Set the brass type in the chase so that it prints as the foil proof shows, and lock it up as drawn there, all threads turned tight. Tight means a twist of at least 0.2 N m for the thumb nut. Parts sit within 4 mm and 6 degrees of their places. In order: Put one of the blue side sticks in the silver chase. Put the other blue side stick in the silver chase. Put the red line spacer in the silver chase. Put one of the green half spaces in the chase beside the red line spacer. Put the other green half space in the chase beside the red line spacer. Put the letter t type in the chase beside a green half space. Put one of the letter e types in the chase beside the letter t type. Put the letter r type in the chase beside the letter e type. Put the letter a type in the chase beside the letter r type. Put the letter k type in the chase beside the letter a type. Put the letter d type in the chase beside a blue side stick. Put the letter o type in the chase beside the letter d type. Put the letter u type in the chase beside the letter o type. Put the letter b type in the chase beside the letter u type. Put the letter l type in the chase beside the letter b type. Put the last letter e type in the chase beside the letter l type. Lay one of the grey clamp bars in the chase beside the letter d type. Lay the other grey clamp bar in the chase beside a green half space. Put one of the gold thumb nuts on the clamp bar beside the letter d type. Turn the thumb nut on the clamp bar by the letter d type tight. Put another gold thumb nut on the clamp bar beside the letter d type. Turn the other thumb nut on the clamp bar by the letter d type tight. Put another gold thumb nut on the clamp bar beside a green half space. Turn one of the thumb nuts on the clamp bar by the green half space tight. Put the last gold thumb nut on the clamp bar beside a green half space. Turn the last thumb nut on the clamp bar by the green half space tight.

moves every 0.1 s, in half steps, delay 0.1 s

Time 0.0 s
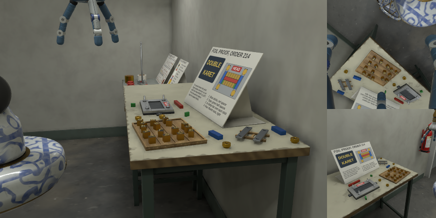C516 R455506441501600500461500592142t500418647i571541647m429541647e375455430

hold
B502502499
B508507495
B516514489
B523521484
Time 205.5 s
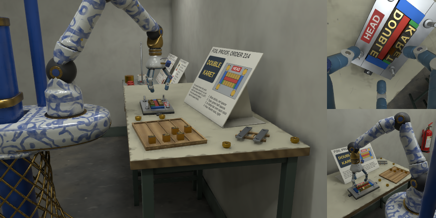C516 R493568586501600496401500485077t500453647i541523647m460523647e448466531

B512446500
B513440500
R500498497 B514437500
B514438500
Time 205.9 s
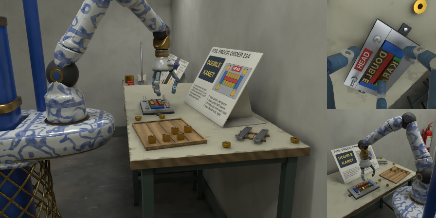C516 R501568563501600496401500485077t500453647i541523646m460523647e457466507

B513439500
B512446500
B510454500
B508465500
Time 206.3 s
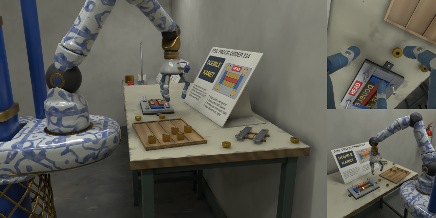C516 R509567542501600496401500485077t500453647i541523647m460523647e463466489

B505476500
B502489500
hold
hold
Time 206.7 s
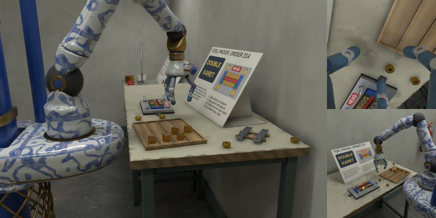C516 R513567532501600496401500485077t500453647i541523647m460523647e467466479

hold
hold
hold
R512500486500502500500
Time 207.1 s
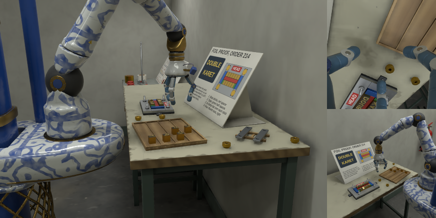C516 R513567532501600496401500485077t500453647i541523647m460523647e467466479

R528500468500506500500
R549500445500510500500
R567498426502516499500
R579498412502524499500
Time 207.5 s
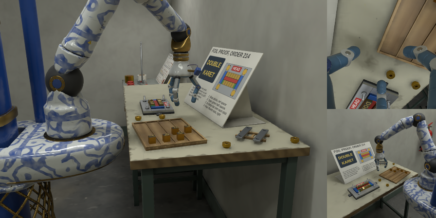C516 R520567524501600496400500491077t500453647i541523647m460523647e469467475

R581500408502528499500
R582502407502532499500
R582500407502534499500
R586498411502536499500
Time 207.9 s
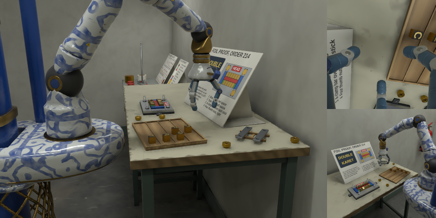C516 R535568506500600498400500509077t500453647i541523647m460523647e473470469

R589500419502536499500
R602500432502534499500
R611502445500532497500
R617506458499528498500
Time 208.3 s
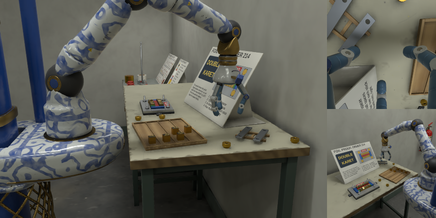C516 R557567488499600500407499537077t500453647i541523647m460523647e486483463

R614514468499526498500
R585538480500518497500
R553556490500512497500
R526552498
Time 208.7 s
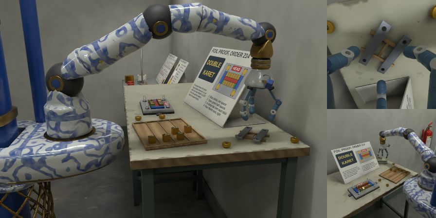C516 R578573481499600500414499552077t500453647i541523646m460523647e499502467

R511540501
R501520502
hold
hold
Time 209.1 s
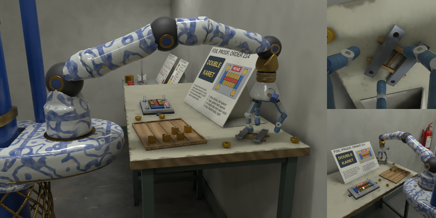C516 R580580481499600500415499553077t500453647i541523646m460523647e501505467

hold
hold
Rt500518501
Rt500517501
R500500500t500518500
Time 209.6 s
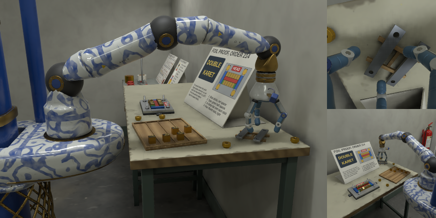C516 R580580481500600500415500553072t500462647i541523647m460523647e500504467

Rt500511499
hold
hold
hold
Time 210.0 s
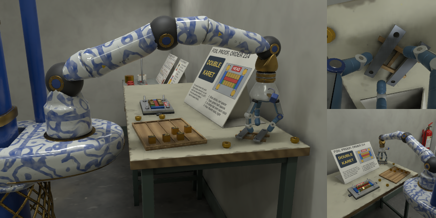C516 R580580481500600500415500553062t500476647i541523646m460523647e500504467

Rt500501500
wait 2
R502504496500502500500
R503510490
R503520490
R502524493
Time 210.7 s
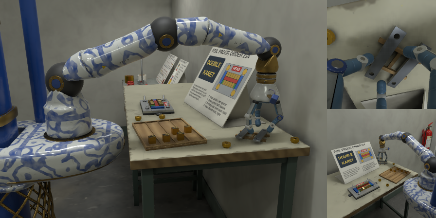C516 R580581479500600500416500554061t500477647i541523647m460523647e501506467

R500522497
R500514500
R500506500
hold
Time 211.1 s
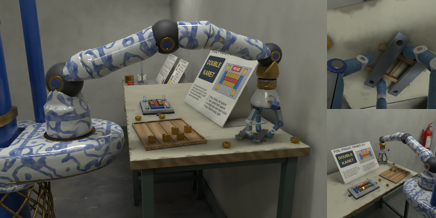C516 R580585479500600500416500554061t500477647i541523646m460523647e502507466

hold
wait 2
Rt500511501
hold
Rt500513500
